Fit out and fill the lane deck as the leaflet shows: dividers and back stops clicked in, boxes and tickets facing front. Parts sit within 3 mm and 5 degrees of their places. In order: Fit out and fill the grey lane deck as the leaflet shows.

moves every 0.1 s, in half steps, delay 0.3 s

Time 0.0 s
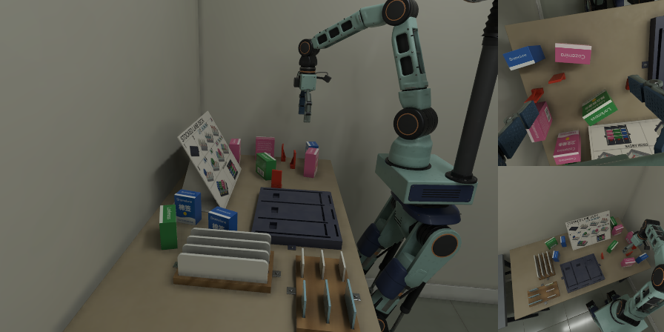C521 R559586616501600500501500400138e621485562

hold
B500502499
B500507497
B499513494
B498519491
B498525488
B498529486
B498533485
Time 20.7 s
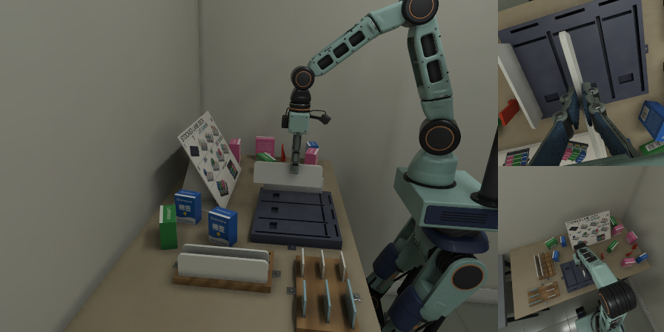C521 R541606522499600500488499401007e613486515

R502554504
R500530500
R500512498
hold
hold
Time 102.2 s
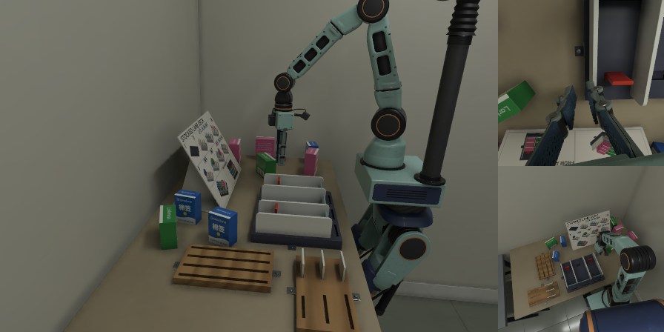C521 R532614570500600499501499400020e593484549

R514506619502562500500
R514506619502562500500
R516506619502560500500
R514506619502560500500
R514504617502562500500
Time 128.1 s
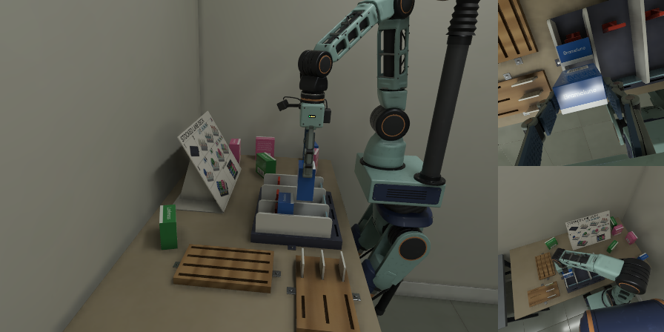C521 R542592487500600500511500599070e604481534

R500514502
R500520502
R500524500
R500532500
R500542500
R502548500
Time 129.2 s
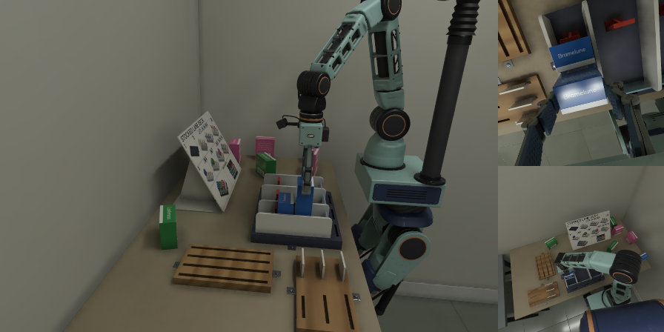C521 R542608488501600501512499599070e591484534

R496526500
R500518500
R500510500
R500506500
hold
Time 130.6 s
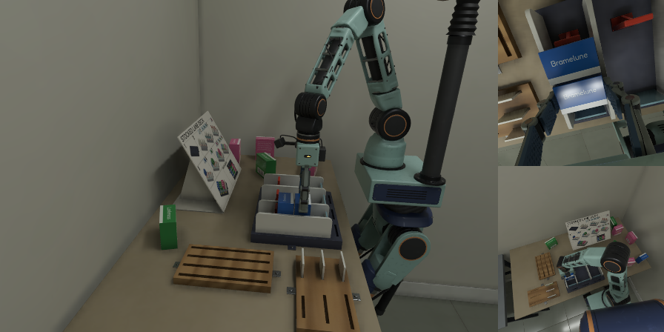C521 R541619488500600501512499599070e583487533

hold
hold
R500488500
R500474500
R500462502498502500500
R501454508498504500500
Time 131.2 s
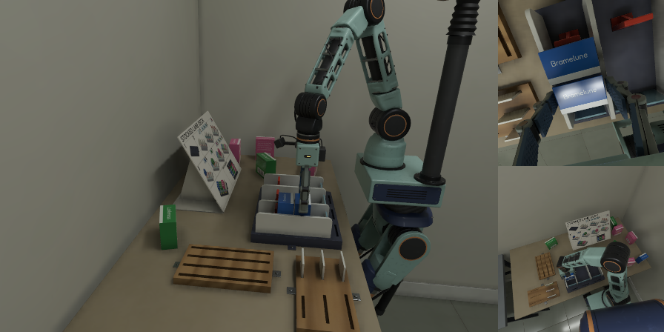C521 R541618488500600501512499599080e584487534

R505454526500512500500
R505460544502524500500
R488470554500534500500
R469482560500542500503
R457492578500552500500
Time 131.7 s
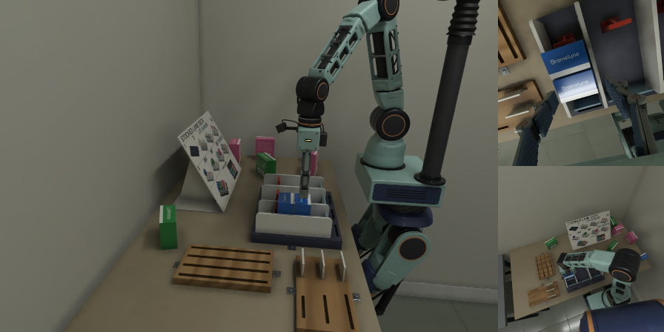C521 R542606493500600500521500598080e597482535

R453498598500560502504
R461504611500558502500
R469506616500554502500
R479506617500552502500
R490506618500548502503
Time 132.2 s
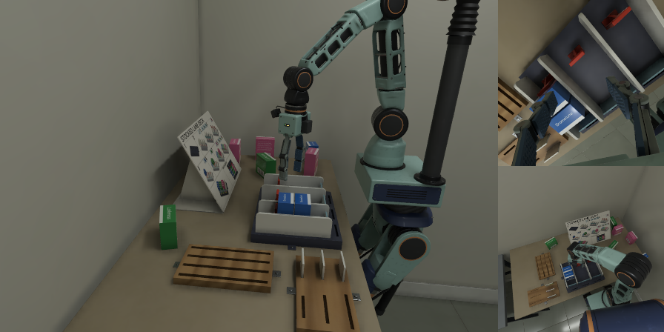C521 R532604516499600499565501576084e599482539

R498506619500544502500
R506506620502544502500
R516506617502544502500
R526506618500544500500
R533506615500542500500
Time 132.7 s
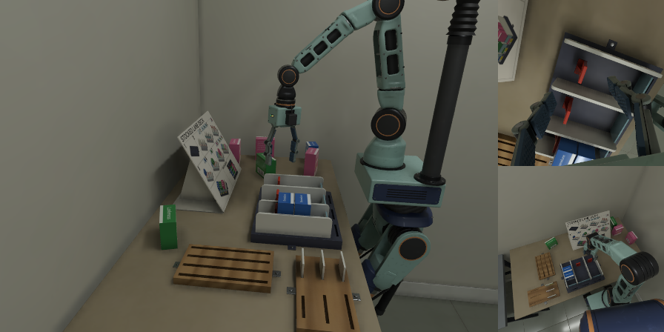C521 R529606548497600499592503540087e600482543

R541506610500542502504
R551506607500544502500
R561506606500548500505
R568506597500550500500
R575506590500554500500
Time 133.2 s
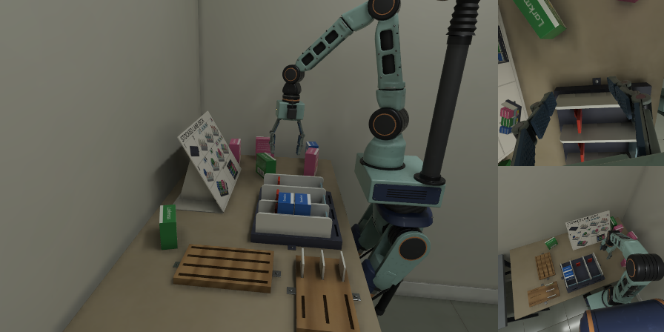C521 R540607579495600499600505499091e603482548

R584506583498558500500
R583508577498560500500
R572508568498556500500
R558508564498554500500
R542508582498554500500
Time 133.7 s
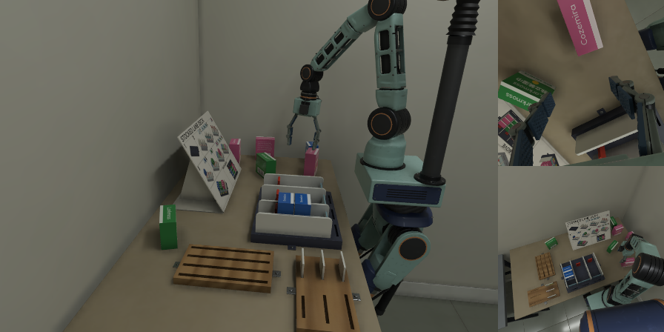C521 R560609603494600499586505449092e606482552

R530508601498556500500
R525508614496558500500
R523508614496558500500
R523508612496558500500
R522508604498552500500
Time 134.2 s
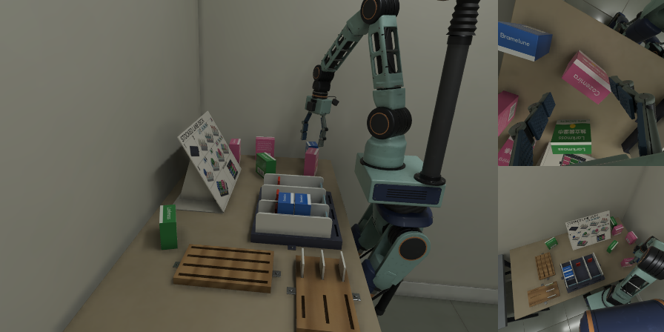C521 R572611627492600499548503412092e601485564

R518506583498542500500
R513504559500530502500
R508502531502518502500
R501500512
hold
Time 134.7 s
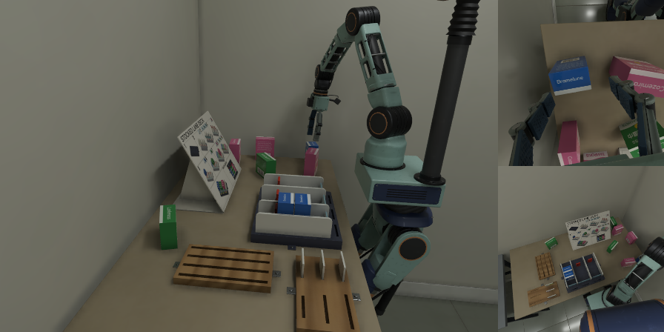C521 R577613651491600499507499400092e596493581

R500500500500500500500
R500500500
hold
R500502500
R500510500
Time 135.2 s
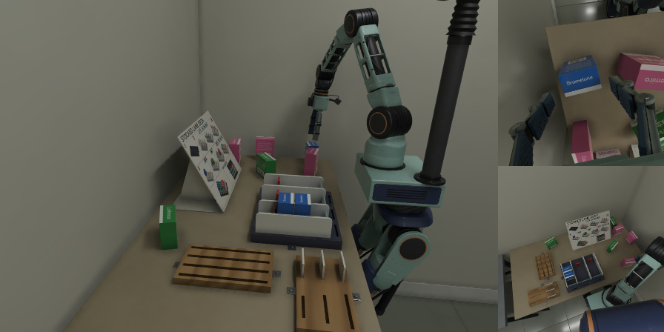C521 R577613653491600499503500400092e595494582

R500522498
R500538498
R502550498
R502548500
R500536500
R500520500
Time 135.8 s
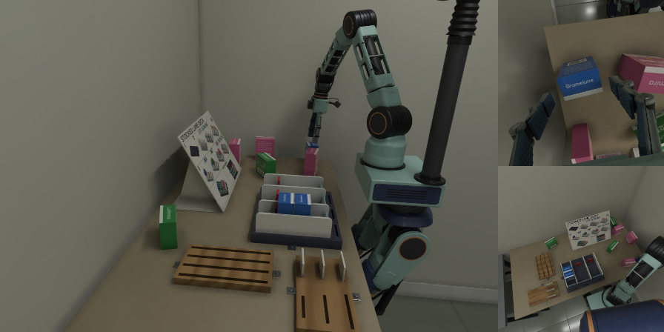C521 R577619653491600499503500400092e594496585

R500510500
hold
hold
R500500500500500500473
hold
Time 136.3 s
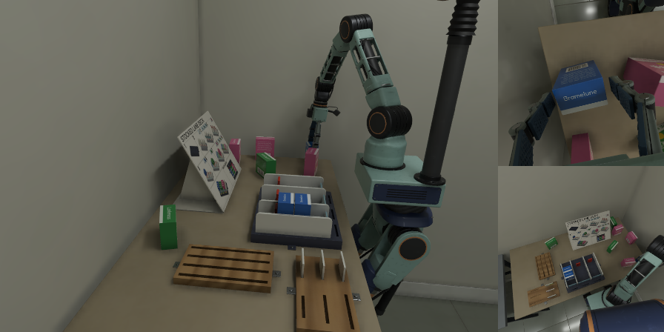C521 R577626653491600499503500400092e593498588

hold
hold
hold
hold
hold
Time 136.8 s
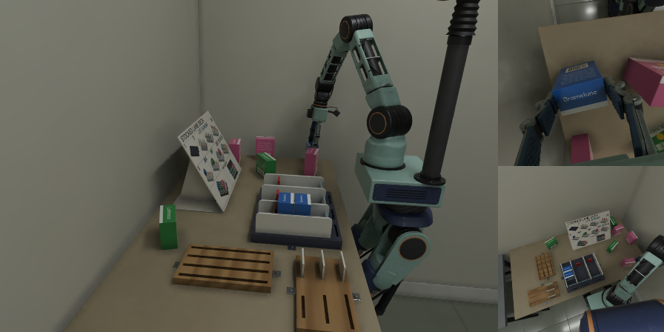C521 R577626653491600499503500400071e593498588

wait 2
Re483502496
Re469506492
Re465506492
R500498500e469506492
R500484500e482498486
